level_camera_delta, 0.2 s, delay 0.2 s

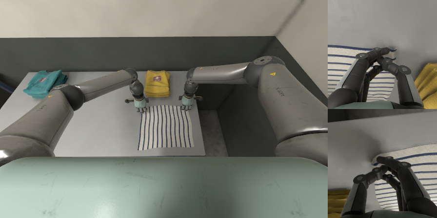R 155 749 440, 0 100 -2, 0 -2 -100, 0, tips 0 3 139, 23 -3 142, 0 12 148, -23 -4 142. L -152 749 420, 0 100 -2, 0 2 100, 0, tips 0 -4 139, 23 6 142, 0 -12 148, -23 6 142. Base. Head 0 60. Camera 1583, 0 87 49, 100 0 0

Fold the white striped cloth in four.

R499498496500500500508t500483505i500515505m500500499r500515504 L503498498500500500506t500517506i500484505m500500499r500484505 E500499
